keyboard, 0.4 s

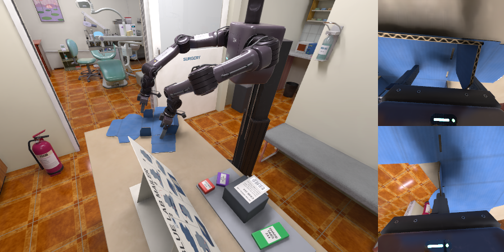R -305 580 1012, -28 96 -3, 12 0 -99, 0. L -151 617 837, -39 92 -5, 12 0 -99, 110. Base. Camera 635, 1 57 82, 100 -2 0

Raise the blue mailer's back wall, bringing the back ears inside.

R> d27 r24 w4 j2 L> s1
